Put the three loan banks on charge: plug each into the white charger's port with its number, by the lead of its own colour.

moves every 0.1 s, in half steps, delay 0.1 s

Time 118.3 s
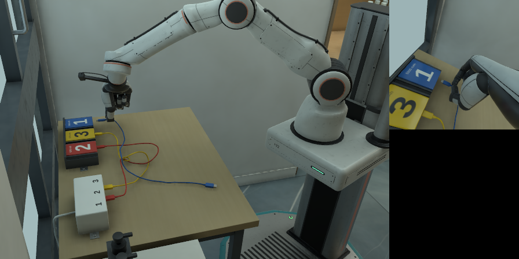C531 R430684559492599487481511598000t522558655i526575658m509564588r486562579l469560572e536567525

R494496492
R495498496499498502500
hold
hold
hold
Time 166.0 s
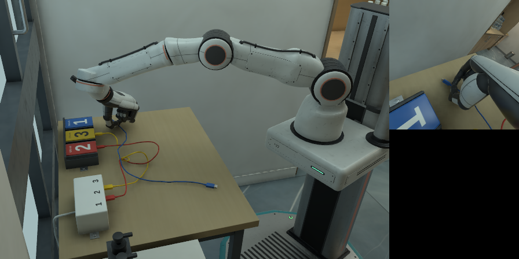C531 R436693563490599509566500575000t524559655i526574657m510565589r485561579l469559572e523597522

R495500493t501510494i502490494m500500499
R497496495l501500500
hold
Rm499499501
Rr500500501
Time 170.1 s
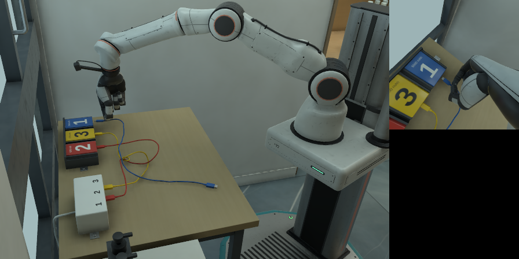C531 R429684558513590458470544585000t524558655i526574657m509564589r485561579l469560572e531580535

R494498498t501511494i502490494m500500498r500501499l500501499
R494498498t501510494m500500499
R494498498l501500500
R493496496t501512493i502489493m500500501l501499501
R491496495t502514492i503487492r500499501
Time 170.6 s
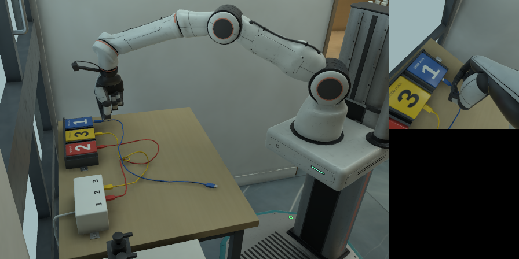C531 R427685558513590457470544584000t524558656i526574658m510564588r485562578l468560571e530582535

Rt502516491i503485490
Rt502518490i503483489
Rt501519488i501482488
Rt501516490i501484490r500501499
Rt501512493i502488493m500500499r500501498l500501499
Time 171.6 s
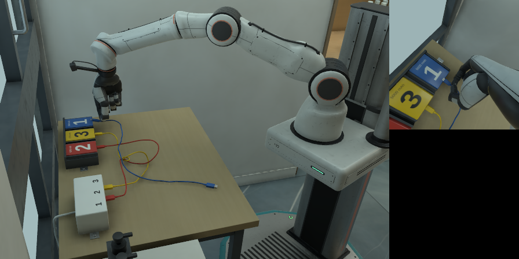C531 R426684557512590457470544584000t525558655i527574657m510564588r486562578l468560571e529584535

R515498504498500499500
R515498504494500498500
R510498503494500498500
hold
hold
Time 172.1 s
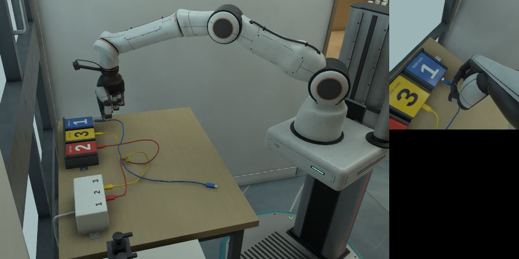C531 R428684558513588455471547583000t525558655i527574657m510564589r486561579l469560571e530582536

R503496500
R503496500502498494500
R502498501505494488500
R500500500504494485500t501511494i501489494l501500501
R500500497504494485500t501513493i501487493
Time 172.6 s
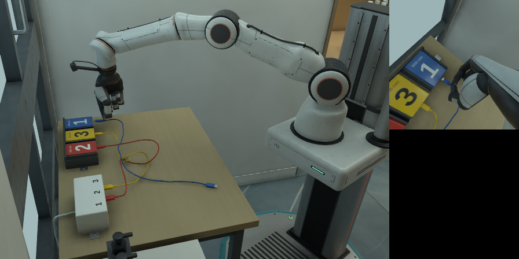C531 R428684558520588457471547583000t525558655i527574657m510564589r486561579l469560571e529586536

R501498498503496490500t502515492i503486491
Rt503517491i504484490
Rt503519489i504482488
Rt503518490i504483489
R503498500497500503500t502513492i503487492m500500499r499501499l500500499
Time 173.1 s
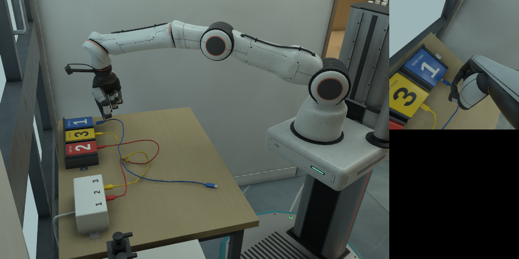C531 R429684558526588459472547584000t524558656i526574658m510564589r486561579l469560572e526595535

R503502500488504511500t501510494i502490494
R504506501478508520500t501511494i501489494
R506506502474510525500t501513493i501487492l501500501
R505504504476510525500t502515491i503486491m500500501r500500501
R502502501486508517500t502517490i503484489
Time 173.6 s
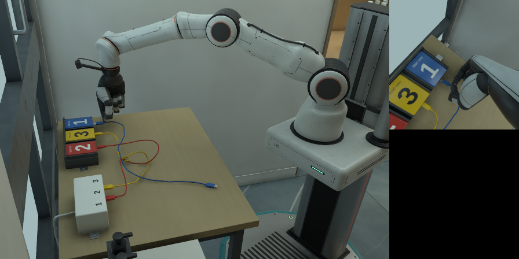C531 R428686558512583445469556577000t525558656i528574658m510564588r485562578l468560571e530586539

Rt502519489i502482488
Rt502520488i502481487
Rt502517490i502484490r500500499
Rt501512493i502488493m500500498r500501498l500500499
R503494500t501510494i501490494m500500499
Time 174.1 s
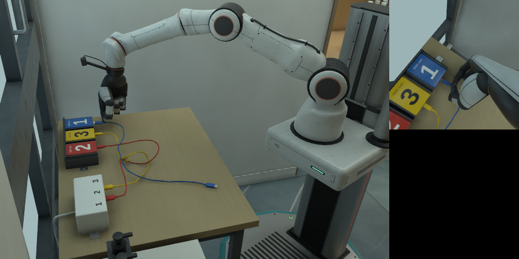C531 R428686558506581441468557575000t525558656i527574657m510564589r486562579l469560572e532582541

R506486500501502496500r500500499
R507480498502502491500m500500501r500500501l501500501
R501476496502500488500t501511494
R492478494503500487500t502513493i503488493r500500501
R484486491503500490500t502515491i503486491
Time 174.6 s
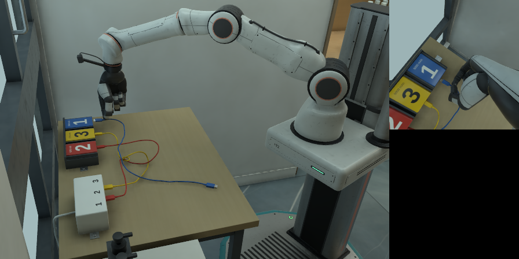C531 R428682558511581442473558577000t524558655i526574657m510564588r486562579l468560572e531583540

R484496491502500491500t502517491i503484490
R491504495501500496500t501519489i501483488
R498508499503498500500t503521488i504481487
R502506501506498502500t503520489i504482488
R500504503507500504500t502515491i503486491r499500499
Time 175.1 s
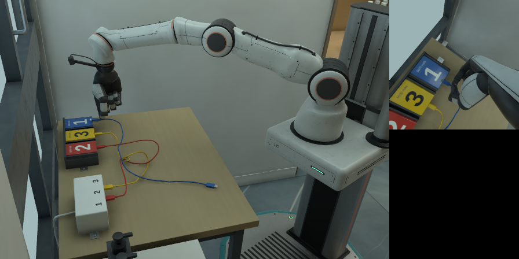C531 R425683557514582445475557579000t524558655i526574657m510564588r486562579l468560572e527594539

R502500501509500505500t502514492i503487492
R503498500507500504500t502512493i503488493
Rt502514492i503487492
R503498500503500500500t500511494i500490494
Rt497511494i495491494
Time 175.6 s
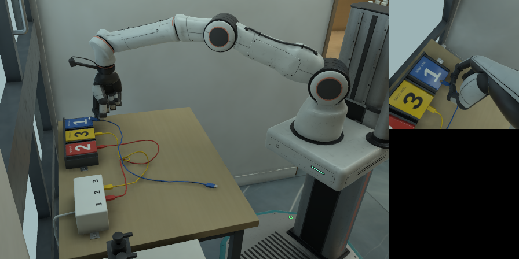C531 R425683557512585449474552581000t530557656i535573657m510564588r485562579l468560572e528589538

Rt496509495i494493495
Rt501508496i500493496m500499502r500499501l501499501
Ri502492495m500499503r500499502l501499502
Rt502509495
Ri502491495
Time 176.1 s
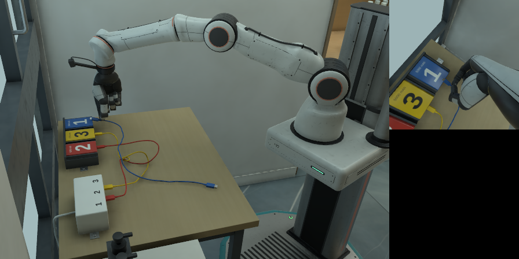C531 R425683557513586450474551582000t524558656i527574658m510563591r485561581l469559573e528589537

R500498503498500499500t502510494i502490494m500500499r500500499l501500500
R499498504496500499500i501490494l501500499
R500498506496500499500t501511494
R499496507496500499500m500501499r500501499l500501499
R498498506496500499500r500501499
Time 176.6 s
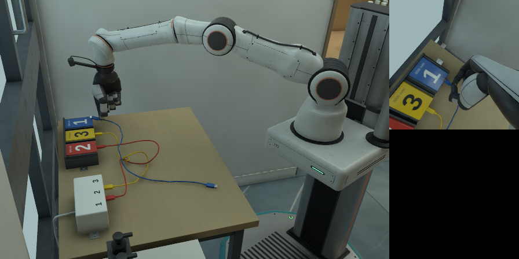C531 R424683558513584448475554581000t523558655i526574658m510563590r486560580l469559573e527592538

R499500504496500499500
R500498506496500499500
R499498507494500500500
R500498506
hold
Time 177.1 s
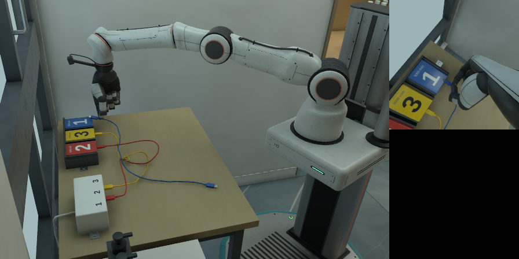C531 R423683560514582445475557578000t523558655i526574658m510564589r486561580l468560572e526600541

hold
hold
R510496503503508500500
R522494505504514501500
R530492505507520501500i502489494
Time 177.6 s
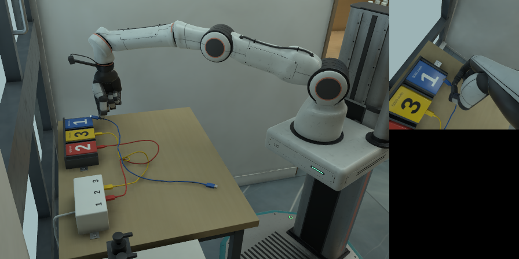C531 R424683560512582445478557580000t523558655i526574658m510564589r486561580l468560572e526599541

R533494504510524503500t503513493i503488492
R527500502512526502500t503515492i503486491
R521502500513526500500t503517490i503484489
R515506497514526499500t502519489i501482488
R514506496516526500500t503520488i503481487
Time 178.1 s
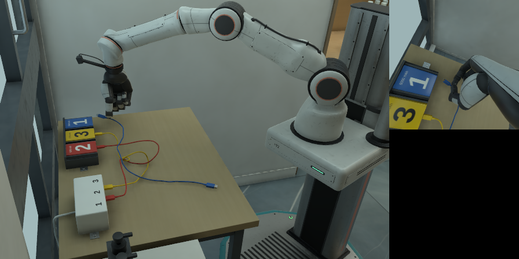C531 R430684562498587451497549587000t524558655i526574657m510564589r486561580l468560572e532580538

R514506496514526499500i504481487
R514506496513526498500
R513506498513526498500t503518489i503482488r500500499
R514508496513526498500t504520488i504481487
R513508498513526498500
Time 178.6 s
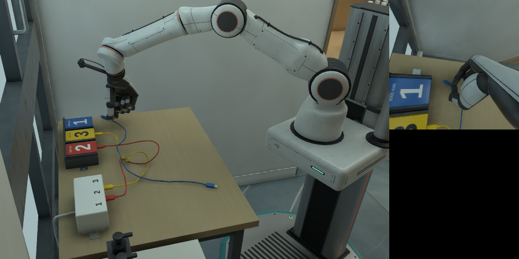C531 R433687562488593464521538590000t524558655i527574657m510564589r486561579l468560572e532576533

R513506498514526496500
R514508496512526495500t504520488
R514508496511526493500
R511508496512526492500
R507510495515524492500
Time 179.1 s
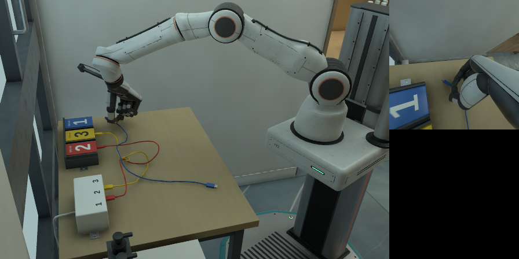C531 R436689562485597479544526586000t523558655i526574657m510564589r486561579l468560572e530579529

R501512496515522492500
R498514493515522489500
R497512495513522488500
R500512494512516489500
R503510497506502492500
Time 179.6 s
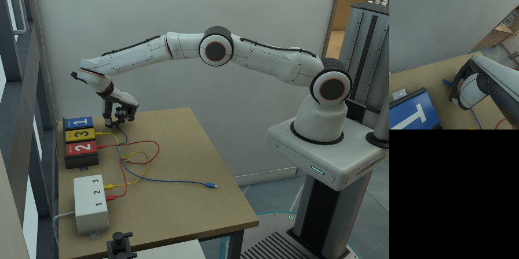C531 R435693562491599495564510577000t523559655i526574657m510564589r486561579l468560572e524596525

R504506501501486493500
R506500508498482493500t504518489i504482488
R508500509500482494500t503516491i503485490m500500499
R508498509500484497500t503515492i503486491
R508498509501486498500t502512494i502488493l501500499
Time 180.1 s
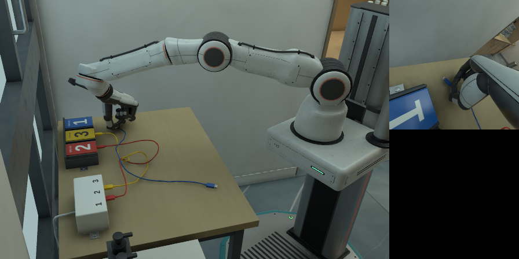C531 R437694563498600496554505584000t524558655i527574658m510564589r486561579l468560572e523600525

R509498511501488498500t502514492i502487491l501500500
R508498509501488498500t503516491i503485490
R506498505t503515492i503486491
Rt503516491i503485490
Rt503515492i503486491
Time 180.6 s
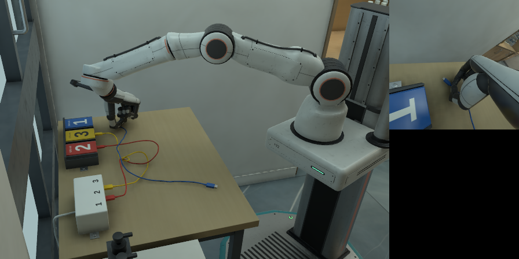C531 R438694565500600496547504588000t524558655i527574658m510564588r486561579l469560572e524594525

Rt502512494i501488493
Rt502510495i501490494
Rt502511494
R503498503t502510494
R503498505
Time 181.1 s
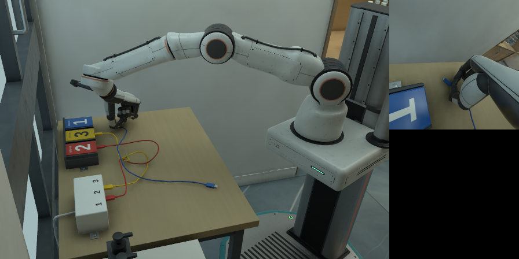C531 R438694565500600496547504588000t524558656i527574658m510564588r486561579l469560572e524594525

R505498507
R505496504500494500500
R503488503499480502500
R500480497495470503500t502511494
R497474495490466505500t502513493i501487492
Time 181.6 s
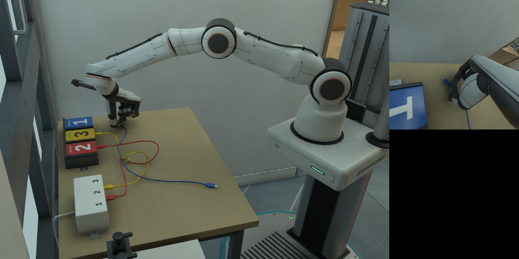C531 R438693566500600495538505592000t524558655i528574658m510564588r486561579l469560572e525590525

R492474494488466505500t502515492i502486491
R488474492485468506500t503517491i503484490
R484476491483470504500t504518489i504482488
R481478489482470503500t504520488i504481487
R478482486479470503500
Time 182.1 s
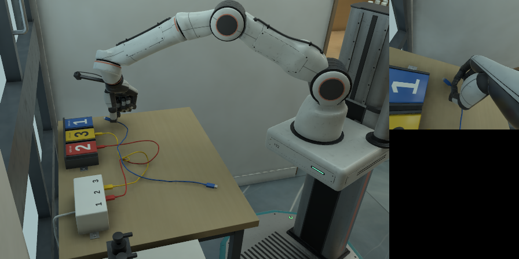C531 R435687563500598481508518598000t524559655i527574658m510564588r486561579l469560572e531577527

R479486488480470502500
R481492489480472502500
R483496489479472500500
R488496492479472498500
R490496497480476496500
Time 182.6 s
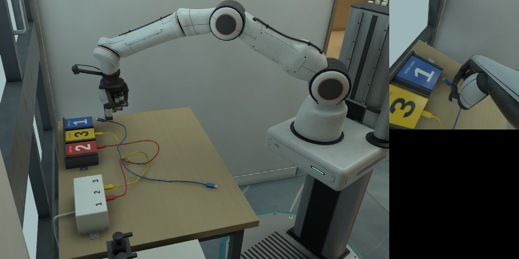C531 R429685559508593464481536591000t524559655i527574658m510564588r486561579l469560572e531578532

R494498498484480497500
hold
R503496500496498502500
Rt503515491i503485490
Rt502511494i502489493m500500499r499501499l500501499
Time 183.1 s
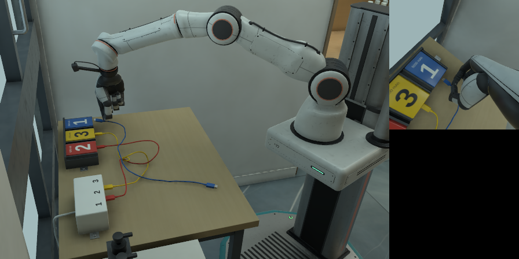C531 R428685558514589457471545584000t524559655i527574658m510564588r486561579l469560572e530583535

R500498497t502510494i502490494
R495496496m499500500l501500500
R492494494
R491496495m500500501r500500501l501499501
R493498496
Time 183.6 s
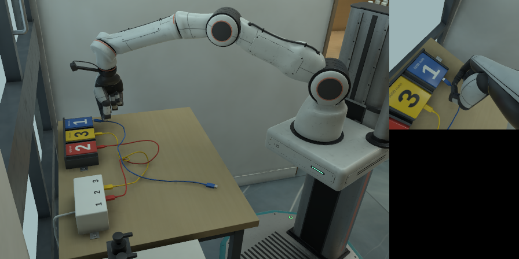C531 R427684557514589457471545584000t523558655i526574658m509564588r485562578l468560571e529584535

R495500496
R497498497
Rt503512494i503488493
Rt503514492i503486491
hold
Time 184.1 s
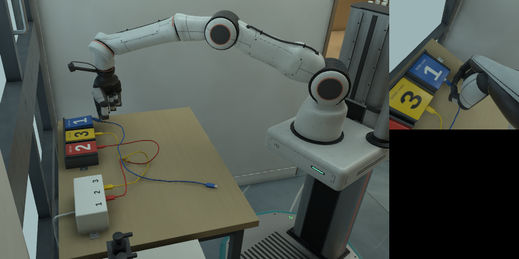C531 R425685557514589457472545584000t525559655i529574658m509564588r485562579l468559572e528586535

Rt501511494i500489493m500500501
Rt501507496i500492495r500499500l501500501
Ri500493496m500499502r500499502l501499502
Rt501505497i500494497m500499504r500498503l501499503
Rt501506497i501494496r500499503
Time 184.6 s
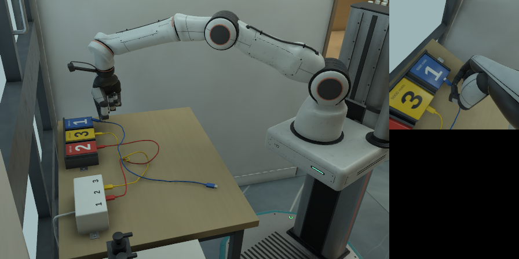C531 R425685557514589457471545584000t523558655i526574658m509563590r485561581l469559574e528587535

Rt502507497
Rt502508496i502493495
R506498500501500498500i502492495r500500499
R515498504502498494500t502508496i502491495m500500499l501500499
R519498506503494490500t501509495r500500498
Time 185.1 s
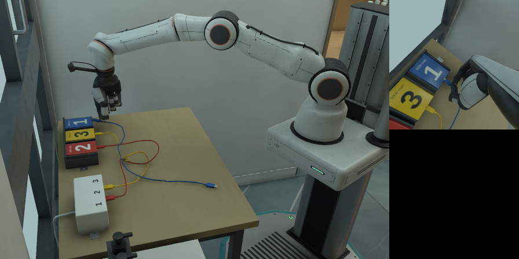C531 R426685557515589457472545585000t524558655i527574658m509563593r486560583l469558575e528587535

R510502506506488484500t502510495i502490494m500500498r500501498l501501498
R503506503506488484500l500501499
R503506500503494490500i501490494
Rm500500501r500500501l501499501
Rt501508496i500491495r500499501
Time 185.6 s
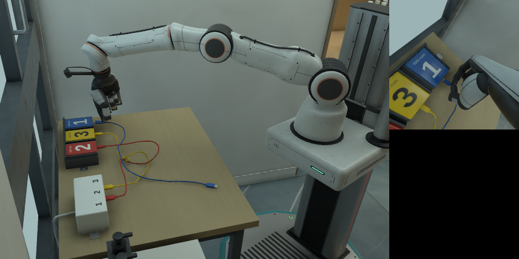C531 R428686558527589463471545584000t524559655i528574658m509563591r486561581l469559573e525597534

hold
Rr500500499
Rt502509495m500500499l500501499
Rt502510495i502490494
Rm500501498r499501498l500501499
hold
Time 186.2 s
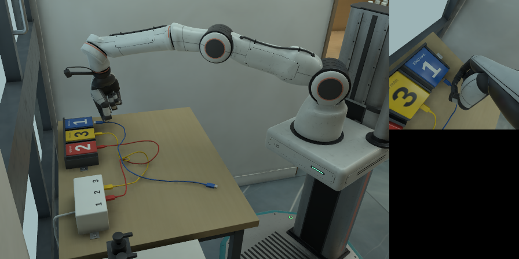C531 R428686558527588462470545584000t524559655i527574658m510563591r486560581l469559573e525597534

Rl500500499
Rm500500499
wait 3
Rt502509495
hold
hold
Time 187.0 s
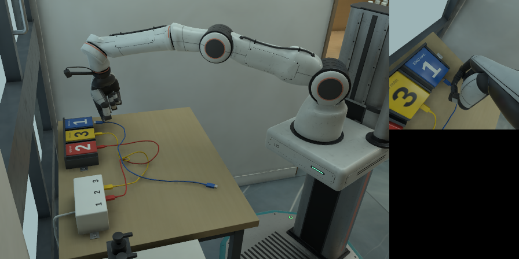C531 R428686558527588462470545584000t524559655i528574658m510564589r485561580l468559572e525597534

Rt501510495
hold
hold
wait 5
R504492498497506510500
R505488497494512519500
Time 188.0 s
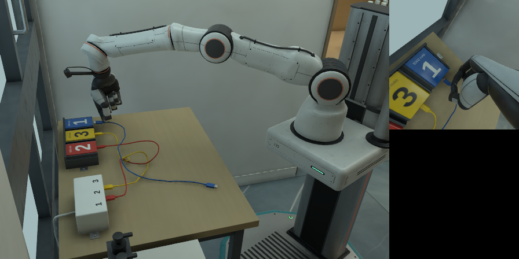C531 R428686558527588462470545584000t524559655i528574658m510564589r485561580l468559572e525597534

R506486500494512519500
R500492497495508512500t502511494i501489493m500500501l501500501
R491496495m500499502r500500501
R491498495
R494498495t502510495i502490494m499500500l501500500
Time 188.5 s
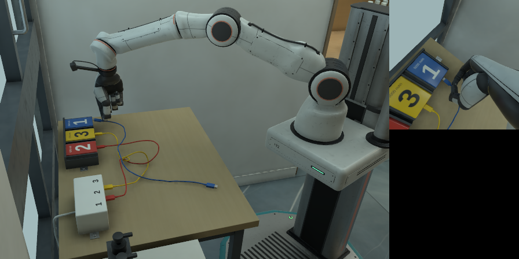C531 R427684557514589457472545585000t523559655i526574658m510564590r485561580l468559573e529585535

R496496499m500501499r500500499
R496498499t502509495i502491494
Rt502506497i501494496m500500501r500500501l501500501
Rt502505497i501494497m500499504r500499503l501499503
Rm500499506r500498505l501498504
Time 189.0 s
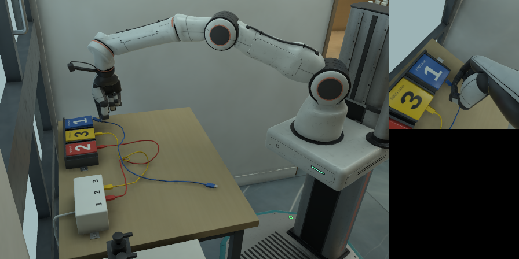C531 R425685557514589457472545585000t523559655i526575658m509564590r486561580l469559573e528587535

hold
Rt502506497
Ri502493496m499500500r500500499
Rt502507496m500500499r500501498l501501499
Rt502508496i502492495m500500498l501501498
